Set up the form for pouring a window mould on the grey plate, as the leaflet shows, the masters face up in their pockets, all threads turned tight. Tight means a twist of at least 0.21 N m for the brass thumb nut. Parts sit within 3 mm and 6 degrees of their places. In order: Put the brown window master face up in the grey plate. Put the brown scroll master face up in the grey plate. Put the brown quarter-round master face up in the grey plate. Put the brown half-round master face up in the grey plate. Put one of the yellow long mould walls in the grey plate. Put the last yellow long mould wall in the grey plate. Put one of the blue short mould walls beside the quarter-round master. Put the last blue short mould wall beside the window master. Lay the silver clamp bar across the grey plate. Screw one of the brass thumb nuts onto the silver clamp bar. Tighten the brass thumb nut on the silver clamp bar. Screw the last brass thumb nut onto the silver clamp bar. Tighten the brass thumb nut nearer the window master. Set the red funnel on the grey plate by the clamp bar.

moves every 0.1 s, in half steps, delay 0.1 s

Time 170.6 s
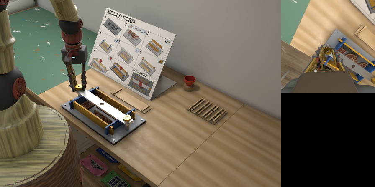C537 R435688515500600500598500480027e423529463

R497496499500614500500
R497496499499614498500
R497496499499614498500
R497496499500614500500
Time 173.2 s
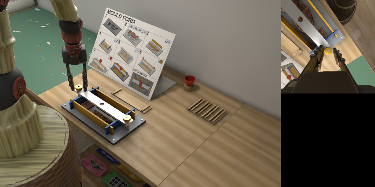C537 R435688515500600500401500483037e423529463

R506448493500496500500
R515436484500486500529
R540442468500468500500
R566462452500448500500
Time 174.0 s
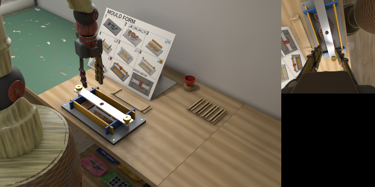C537 R454673501499600501422500437054e428519446

R602498429499418498500
R603498433499416498500
R607498436498414496500
R608500438498414496500
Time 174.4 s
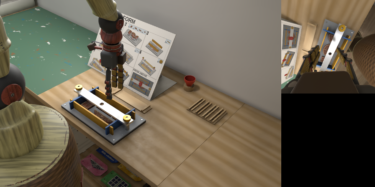C537 R476673486499600501474501404066e438519439

R609500441498416496500
R612498447499420498500
R613498459499434498500
R617498473498450496500
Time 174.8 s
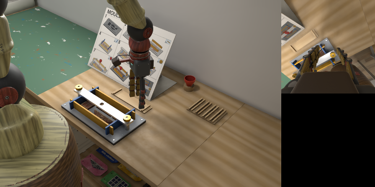C537 R500673474499600501536501407066e450522435

R619500487498466496500
R617498501499476498500
R604498525499482498500
R583498552500488496500
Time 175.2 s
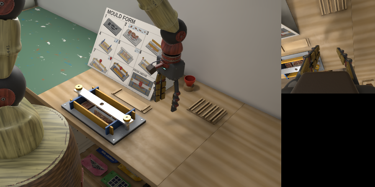C537 R526673471499600500561501421066e464528435

R558498583500494496500
R540498607
R532498617
R531498620
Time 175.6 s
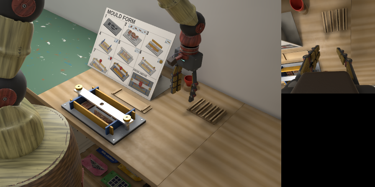C537 R541674487500600500566500425066e473537445

R530498618502500499500
R529498616
R529498616
R528502615
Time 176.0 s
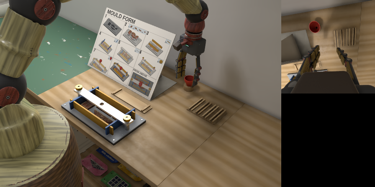C537 R548674514500600499566499425066e478548459

R524516595
R518530569
R509534538
R502528514
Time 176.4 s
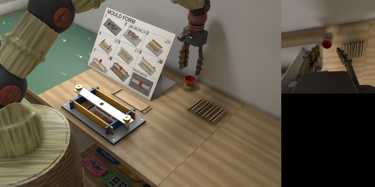C537 R554678535500600499566499425066e483564471

R498514501
hold
hold
hold
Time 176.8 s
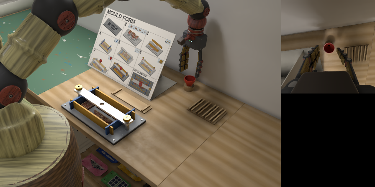C537 R554682537500600500566500425066e484567472

R500506496
R500516491
R498526492
R498526495
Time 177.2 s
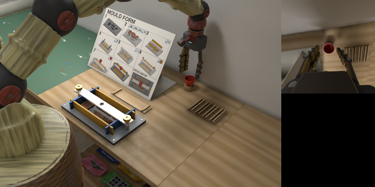C537 R555684537500600500566500425066e484568472

R498522495
R498514496500500500480
R498506496
hold
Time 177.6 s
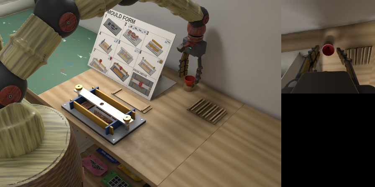C537 R555690536500600500566500425066e485572473

hold
hold
hold
hold
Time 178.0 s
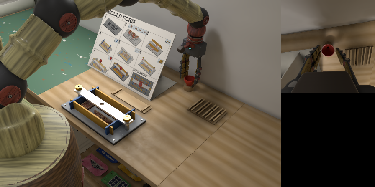C537 R555690536500600500566500425054e485572473

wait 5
R497496497
hold
hold
hold
R498478496
R498462496
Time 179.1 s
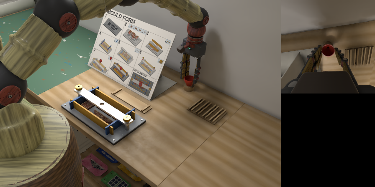C537 R555690536500600500566500425048e485572473

R498460496
R494474487
R491472467
R487464442
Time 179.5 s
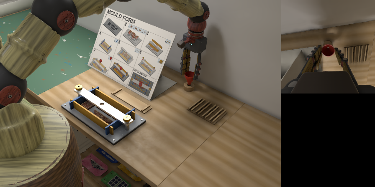C537 R554684535500600500566500425048e484567472

R481460414
R474460395
R473462389
R472466392
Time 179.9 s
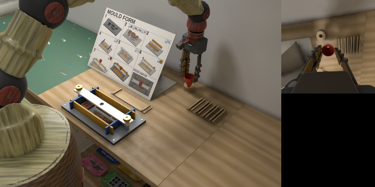C537 R551677518500600500566500425048e480552461

R461472401
R447476412
R422482430
R403490446
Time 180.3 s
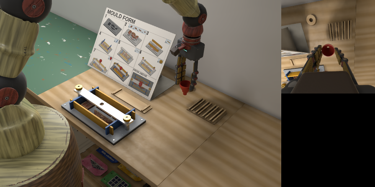C537 R542671497500600501566500425048e473538449

R392494461
R388496472
R382496483497500499500
R380496493495500498500
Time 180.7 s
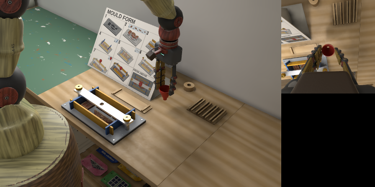C537 R520670488501600500566500425048e459528442

R379496500491500495500
R377500506489500494500
R375504511488500492500
R376506513488500492500
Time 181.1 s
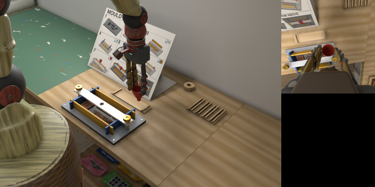C537 R494670488506600495565492425048e444522442

R379508514488500492500
R385510513490500492500
R408512511493500494500
R434516506495500498500
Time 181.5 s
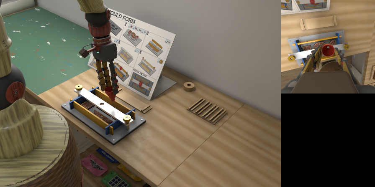C537 R468673491514598486564480426048e430521446

R466516502
R487512501
hold
hold
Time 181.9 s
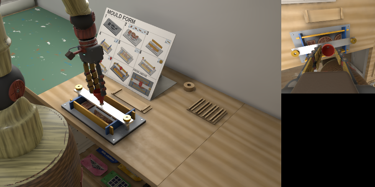C537 R459676493515597483564478427048e427522450

hold
hold
R497502499
R497506499
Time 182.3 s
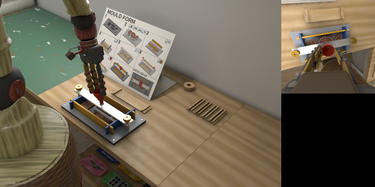C537 R459677493514598484564478427048e427522450

R497506499
R497504499
R497502499
R497500499
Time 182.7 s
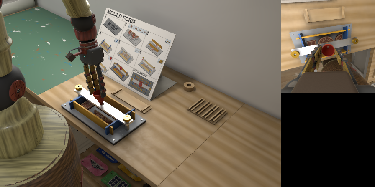C537 R458678493514598483564478427048e427523451

R499500498506500504500
R502502495511500510500
R505506491515500513500
R508508490517500514500
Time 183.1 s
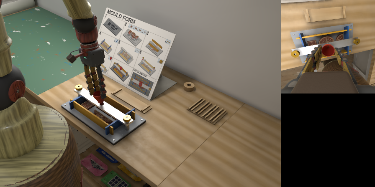C537 R459679492511599487565483426049e429523450

R506508489517500512500
R507506490514500511500
hold
hold
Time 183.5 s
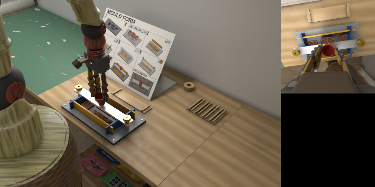C537 R460682491501600499566499425048e433522446

hold
R497498497500500500509
hold
hold
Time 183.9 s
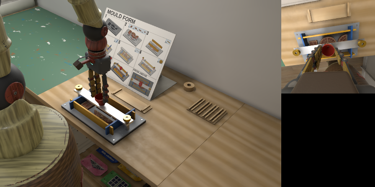C537 R460682491500600500566500425048e433522446

hold
R499496498
hold
hold
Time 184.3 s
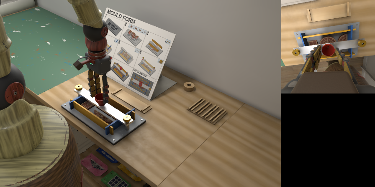C537 R460682490500600500566500425057e434522446

hold
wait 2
R499488498
R498476496
R495456494
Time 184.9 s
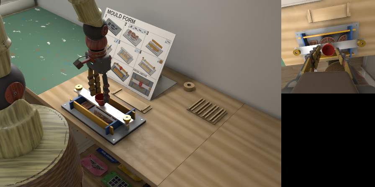C537 R461680491500600500566500425057e433522445

R491436489500500500540
R487416482500500500540
R484404474500500500540
R480400472500500500540
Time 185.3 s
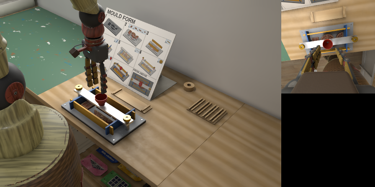C537 R459666488500600500566500425057e427515435

R480406472498500501540
R484428479498500501540
R489454485
R495476494
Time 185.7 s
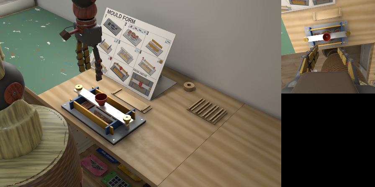C537 R455648483501600501566500425078e417508418

hold
hold
hold
hold
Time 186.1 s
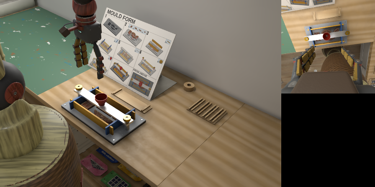C537 R455647483500600500566500425099e416507416

hold
hold
hold
hold
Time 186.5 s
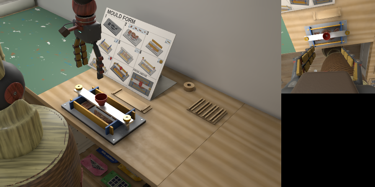C537 R455647482500600500566500425099e416507416

hold
R498498496
hold
hold
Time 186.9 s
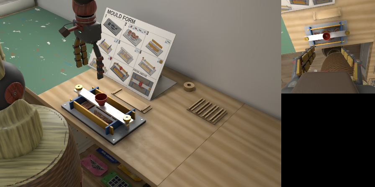C537 R455647482500600500566500425099e416507416

hold
hold
hold
hold
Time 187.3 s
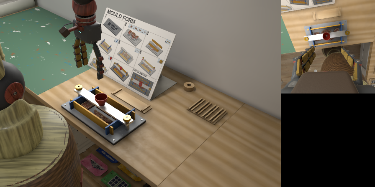C537 R455647482500600500566500425099e416507416

done
